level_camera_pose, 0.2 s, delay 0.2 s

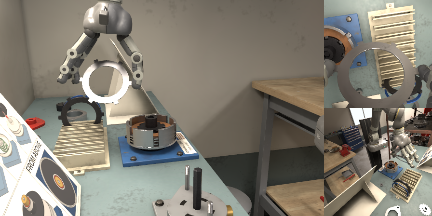R -142 132 707, -11 99 -7, -99 -11 -2, 126, tips 0 -77 176, 30 96 176, 0 72 178, -30 102 174. Base. Camera 332, 0 29 96, 100 2 0
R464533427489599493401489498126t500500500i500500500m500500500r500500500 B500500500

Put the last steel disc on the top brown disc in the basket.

R476533429486592464401489509111t500511502m500483501r500506495
